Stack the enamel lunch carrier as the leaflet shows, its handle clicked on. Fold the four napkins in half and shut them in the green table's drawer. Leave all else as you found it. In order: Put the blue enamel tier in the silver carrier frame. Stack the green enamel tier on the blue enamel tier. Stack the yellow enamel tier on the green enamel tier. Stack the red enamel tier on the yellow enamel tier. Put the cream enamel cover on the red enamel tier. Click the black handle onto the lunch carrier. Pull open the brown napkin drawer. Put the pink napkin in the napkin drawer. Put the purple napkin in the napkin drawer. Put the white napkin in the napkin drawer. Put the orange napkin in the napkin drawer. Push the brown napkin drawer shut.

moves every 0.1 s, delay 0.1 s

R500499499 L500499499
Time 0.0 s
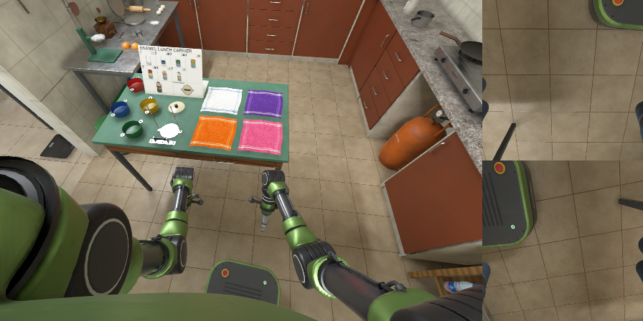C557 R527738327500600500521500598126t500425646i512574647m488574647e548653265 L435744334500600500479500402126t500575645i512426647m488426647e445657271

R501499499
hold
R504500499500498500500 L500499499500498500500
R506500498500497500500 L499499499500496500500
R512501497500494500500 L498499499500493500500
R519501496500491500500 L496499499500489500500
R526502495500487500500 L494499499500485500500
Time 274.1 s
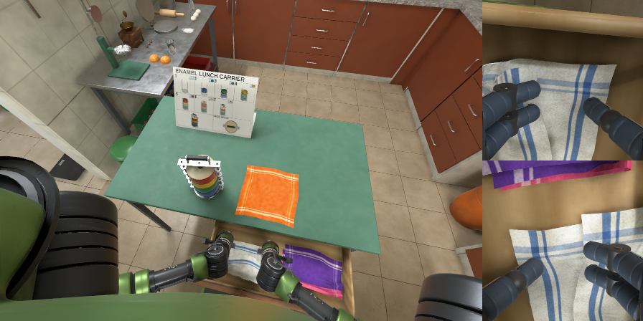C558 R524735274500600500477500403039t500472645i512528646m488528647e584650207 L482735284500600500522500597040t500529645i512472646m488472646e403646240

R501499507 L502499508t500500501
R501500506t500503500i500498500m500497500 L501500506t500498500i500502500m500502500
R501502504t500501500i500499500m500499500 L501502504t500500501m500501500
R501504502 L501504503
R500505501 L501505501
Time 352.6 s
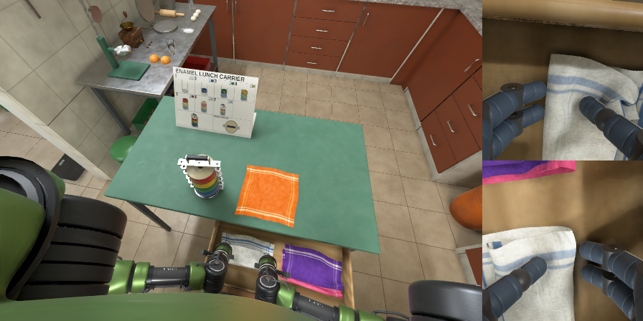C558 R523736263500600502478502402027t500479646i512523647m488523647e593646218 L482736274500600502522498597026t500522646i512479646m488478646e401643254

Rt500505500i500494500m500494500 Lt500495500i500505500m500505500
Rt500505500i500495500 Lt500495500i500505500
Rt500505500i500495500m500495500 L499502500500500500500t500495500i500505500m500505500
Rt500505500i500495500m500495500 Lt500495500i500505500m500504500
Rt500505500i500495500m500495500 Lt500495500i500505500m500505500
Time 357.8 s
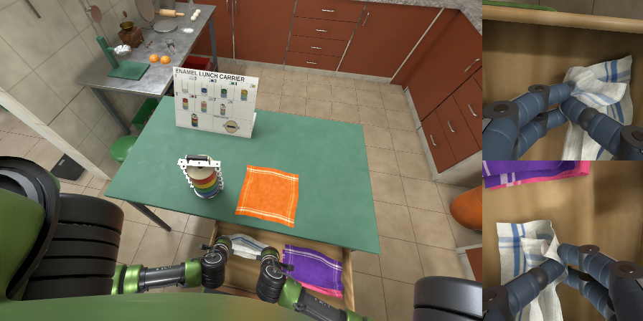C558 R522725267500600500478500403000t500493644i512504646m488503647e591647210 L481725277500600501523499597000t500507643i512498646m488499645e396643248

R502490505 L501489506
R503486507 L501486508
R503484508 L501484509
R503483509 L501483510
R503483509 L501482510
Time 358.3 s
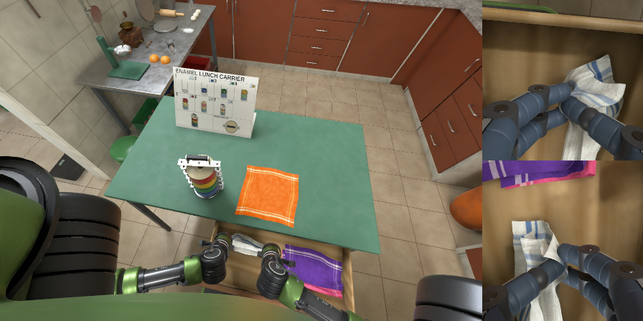C558 R523720270500600500478500403000t500493644i512504646m488503647e590647207 L482720280500600501523499597000t500507643i512498646m488499645e396643243

R503482510 L501482510
R503482510 L501482510500500501500
R504482510 L501482510
R504483510 L501483511
R504484511 L501484511
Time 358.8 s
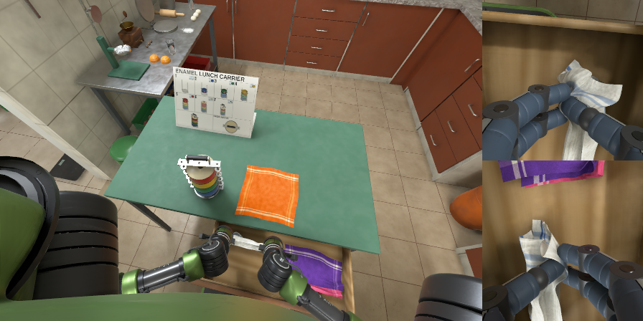C558 R524713275499600500478500403000t500493644i512504646m488503647e587647204 L483712284500600500523500597000t500507643i512498646m488499645e399643238

R503484511 L501484512
R503485511 L501485512
R503485511 L501484512
R504486511 L501485512
R504486511 L502485512
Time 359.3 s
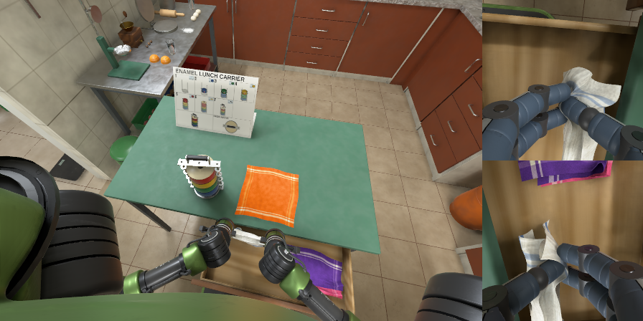C558 R525706279500600500478500403000t500493644i512504646m488503647e583648202 L484706289500600500523500597000t500507643i512498646m488499645e403644234

R504486511 L502486511
R503488510 L501488510
R503490507 L500490507
R502494505 L500494505
hold
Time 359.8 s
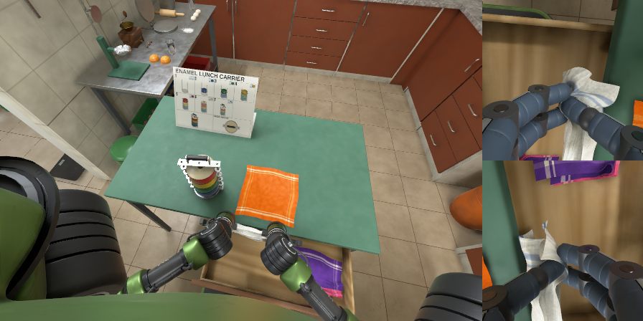C558 R526701283499600500478500402000t500493644i512504646m488503647e580649201 L484701293500600500523500597000t500507643i512498646m488499645e406646232

R501499501
L499499500
hold
R501500499
L499500500
hold
L499500500499500500500
R501501498498500500500 L499500499498500500500
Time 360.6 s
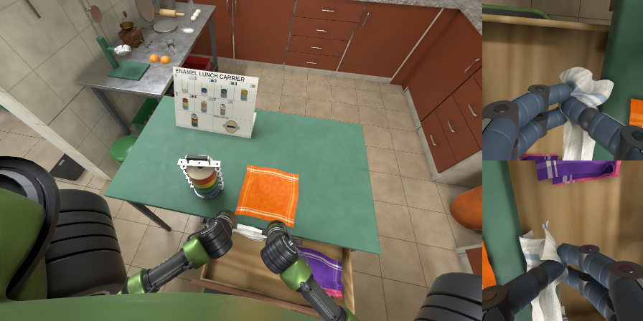C558 R526701283500600500478500403000t500493644i512504646m488503647e579649201 L484701293500600501523500597000t500507643i512498646m488499645e407646231

R500501497495500501500 L499500498495500501500
R500501495490500501500 L499501496491500502500
R499501494487501502500 L499502494487499503500
R499502493484501503500 L498502493484499504500
R499502492482500504500 L498502492482499504500
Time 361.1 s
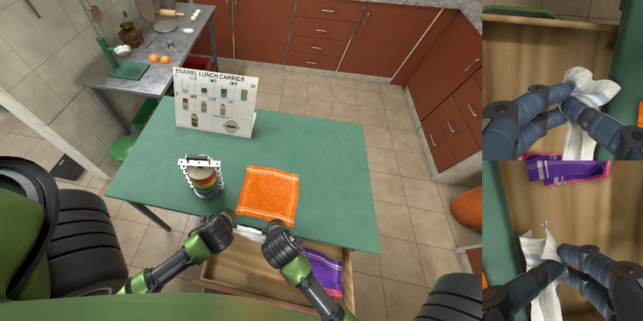C558 R526701282498599490478489403000t500493644i512503646m488503647e575651203 L484701291498599490523510597000t500507643i512498646m488499645e412648231

R498502492481500504500 L498502492481500504500
R498502491481500504500 L499502491480500504500
R498502492481500504500 L499502491481500504500
R498502492481500504500 L499502491481500504500
R498502492482500503500 L499502492483500504500
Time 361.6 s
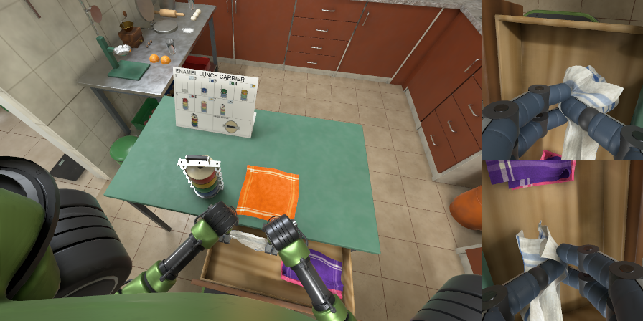C558 R525702278491593464479463409000t500493644i512503646m488503647e566654207 L484702287492593464521537591000t500507643i512498646m488499645e423652233

R498502493485500503500 L499501494486500503500
R499501495490500502500 L499501495490500503500
R499501497494500501500 L499501497494500502500
R500500498 L500500498
hold
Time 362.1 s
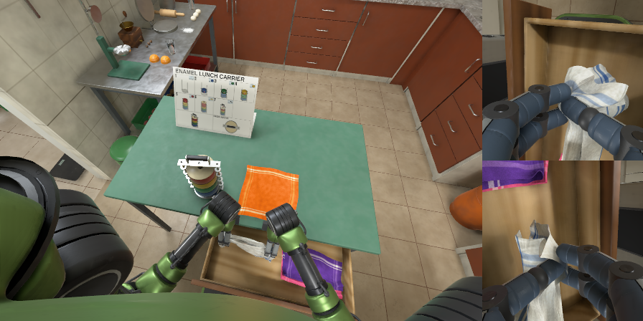C558 R524703275488585449481448417000t500493644i512503646m488503647e563655211 L483703284488585449519552583000t500507643i512498646m488499645e428654235

hold
hold
hold
hold
hold
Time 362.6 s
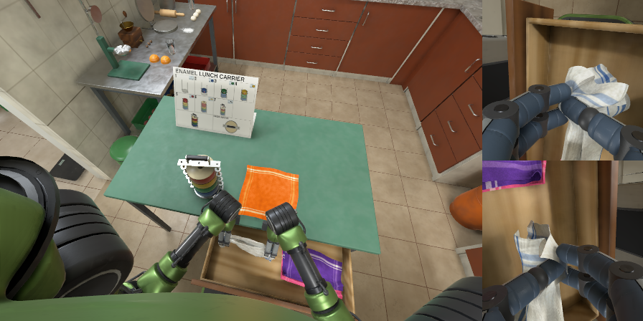C558 R524703275488585449481447417000t500493644i512503646m488503647e562655211 L483703285488585449519552583000t500507643i512498646m488499645e428654236

R500500500501500500500 L500500500501500499500
R500501501504500499500 L500501501503500499500
R501502502508500499500 L500502502507500498500
R501504503512500498500 L500504504512500498500
R502505504515500497500 L501505504516500497500
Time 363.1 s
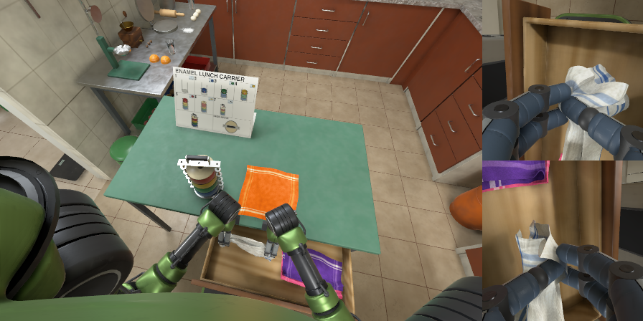C558 R524703276489588453480452415000t500493644i512503646m488503647e564655209 L483703285489587453520549585000t500507643i512498646m488499645e426653234

R501506505517500496500 L501506505518500496500
R501507506519500495500 L501506506519500496500
R502507507520500495500 L501506507520500496500
R502507507520500496500 L501507507520500496500
R502507507519500496500 L501507506519500496500
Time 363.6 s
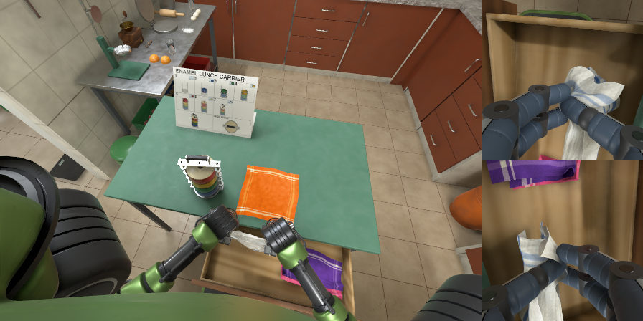C558 R525706279495597477478476405000t500493644i512503646m488503647e573652204 L484706289494597477522524595000t500507643i512498646m488499645e415649231

R502507505517500497500 L501507505517500496500
R501508504515500497500 L501507504515500496500
R501508502511500498500 L500508503511500497500
R501509500507500499500 L500509501507500498500
R500509498 L499510499
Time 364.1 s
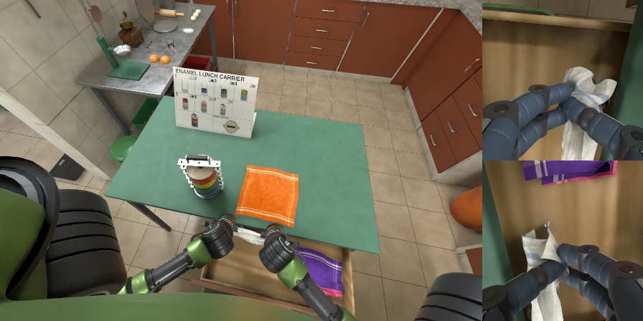C558 R525709282500600498477498403000t500494644i512503646m488503647e580649202 L485709291500600498523502597000t500507643i512498646m488499645e406646233

R500510497 L499510497
R500510495 L499511495
R500511494 L499510494
R499511493 L498511493
R499511492 L498511492
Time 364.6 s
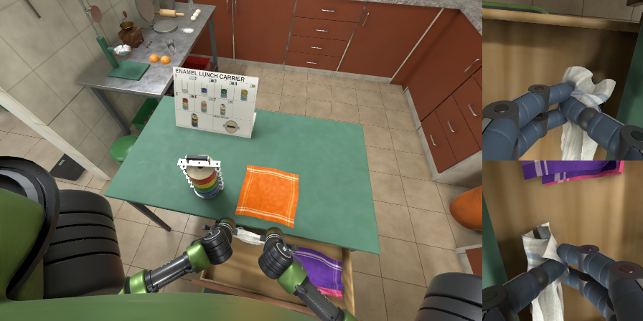C558 R525714280500600500477500403000t500494644i512503646m488503647e582649202 L485714290500600500523500597000t500507643i512498646m488499645e404645234

R498511491 L497511491
R499511490 L498511491
R498511490 L497511491
R499511491 L498511491
R498511491 L498511491
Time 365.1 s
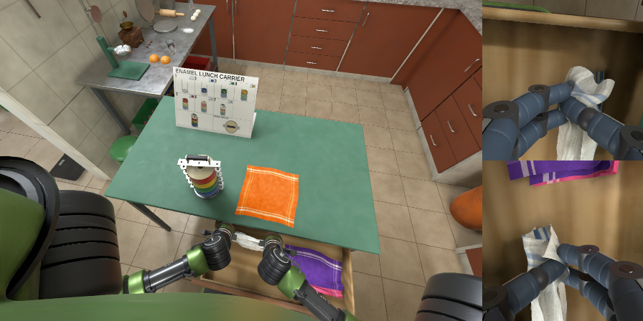C558 R524718277500600500478500403000t500494644i512503646m488503647e585648204 L484718286500600500523500597000t500507643i512498646m488499645e401644237

R499511491 L498511491
R498511490 L497511490
R499511490 L498511490
R498511489 L497511489
R498511489 L497511489
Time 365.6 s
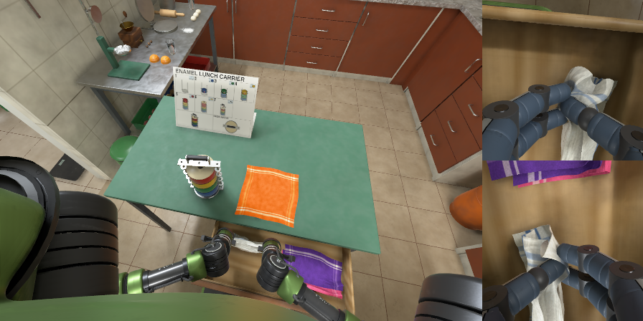C558 R523723273500600500477500403000t500494644i512503646m488503647e588648206 L483723282500600500523500597000t500507643i512498646m488499645e399644241

R498510488 L497510488
R498511488 L498510488
R498510488 L498510488
R498510488 L497510488
R498510488 L497510488
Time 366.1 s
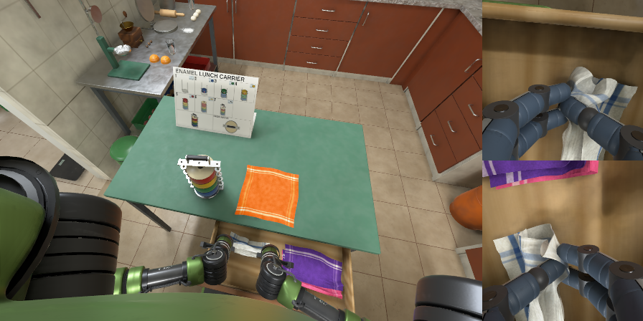C558 R522727268500600500477500403000t500494644i512503646m488503647e591648210 L482727277500600500523500597000t500507643i512498646m488499645e397644248

R498510488 L497510488
R498510488 L497510488
R498510488500500499500 L497510488
R498510489 L497510489
R498509490 L498509491
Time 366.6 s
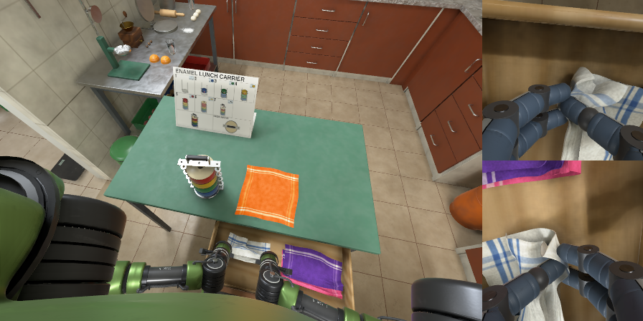C558 R521732263500600500477500403000t500494644i512503646m488503647e592648215 L480732273500600500523500597000t500507643i512498646m488499645e397644255

R499508491 L498508492
R499507492 L498507493
R499507493 L499506493
R499506494 L499506494
R499505495 L499505495
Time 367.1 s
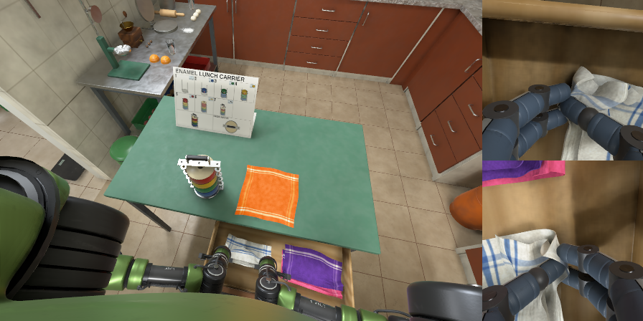C558 R521735260501600500477500403000t500494644i512503646m488503647e593648218 L480735269500600500523500597000t500507643i512498646m488499645e398644260

hold
L499501498
hold
hold
hold
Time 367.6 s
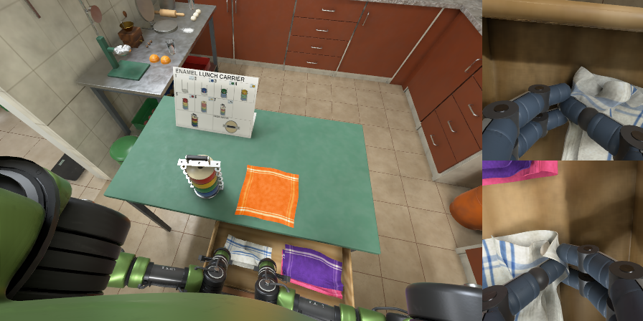C558 R520736259500600500477500403000t500494644i512503646m488503647e593648219 L479736268500600500523500597000t500507643i512498646m488499645e398644261

Rt500533477i500473483m500471482 L500500500t500470479i500527482
Rt500523485i500483489m500481488 Lt500480487i500517489m500514491
Rt500501497i500503498m500503497 Lt500500498i500496497m500494499
Rt500484502i500518501m500518500 Lt500515503i500481501m500480502
Rt500481502i500520501m500520500 Lt500519504i500478501m500478502
Rt500481503i500519501m500519501 Lt500519504i500480502m500481502
Rt500492501i500508501m500508501 Lt500508501i500491500m500491500
